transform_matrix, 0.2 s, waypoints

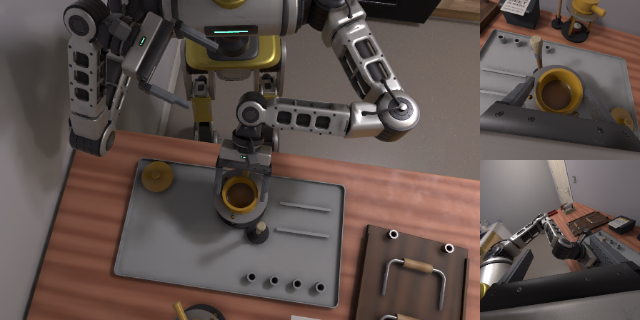R 278 -61 390, 38 88 -29, 90 -42 -11, 110. L 447 11 139, 69 -14 -71, -20 -98 0, 95. Base. Camera 618 10 979, -29 0 -96, 3 100 -1
right matrix: 0.218 0.901 0.376 0.278 0.221 -0.420 0.880 -0.061 0.951 -0.108 -0.291 0.390; gripper: 0.110
left matrix: 0.695 -0.197 0.691 0.447 -0.142 -0.980 -0.136 0.011 0.705 -0.004 -0.710 0.139; gripper: 0.095
base: 0.000 0.000 0.000

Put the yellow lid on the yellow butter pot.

right matrix: 0.217 0.901 0.376 0.277 0.221 -0.420 0.880 -0.061 0.951 -0.108 -0.291 0.390
left matrix: 0.693 -0.214 0.689 0.431 -0.154 -0.977 -0.148 0.011 0.705 -0.004 -0.710 0.165
